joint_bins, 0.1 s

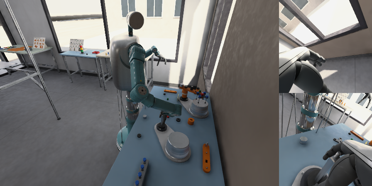R joints -21 56 -1 85 97 -78 -91, 181 -416 96, -29 5 -96, 19 98 0, 69, tips 15 4 125, 22 87 126, 4 87 125. L joints 8 30 7 114 23 -84 16, 447 386 254, 0 0 -100, -98 -20 0, 96, tips 15 12 123, 21 -106 124, 4 -106 125. Torso joints 465. Base. Camera -129 -1173 852, 15 84 -53, 98 -19 -3

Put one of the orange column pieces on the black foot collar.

116 134 140 139 133 128 134 188 128 128 128 128 128 128 128 128 128 128 128 128 128 128 128 128 255 128 128 128 128 128 128 128 128 128 128 128 128 128
